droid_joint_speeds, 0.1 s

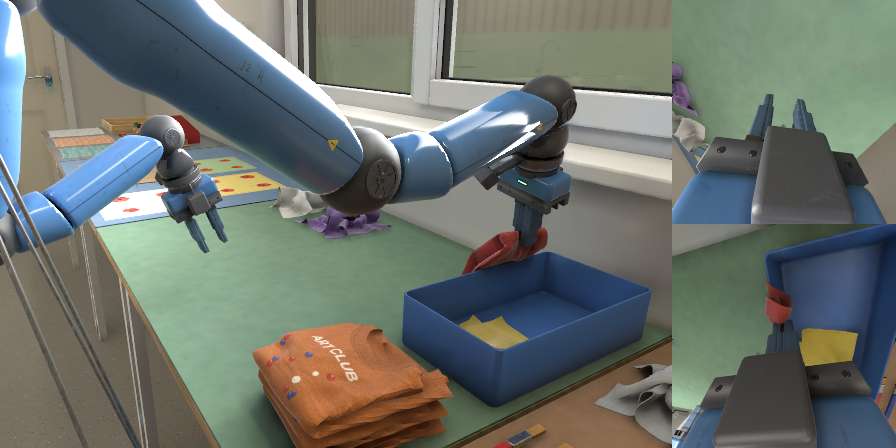R joints 0 46 60 11 -95 2, 729 -171 921, 20 19 -96, 2 -98 -19, 3. L joints 15 -20 136 5 -97 -104, 363 271 847, 34 0 -94, -94 0 -34, 30. Torso joints 638. Base. Camera 41 -688 1209, 51 80 -32, 84 -54 0

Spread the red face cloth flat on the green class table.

[-0.26, -0.03, 0.21, -0.19, -0.10, 0.21, 0.95, -0.01, 0.00, 0.00, -0.01, 0.00, 0.01, 0.68, 0.000, 0.000, 0.000, 0.00]
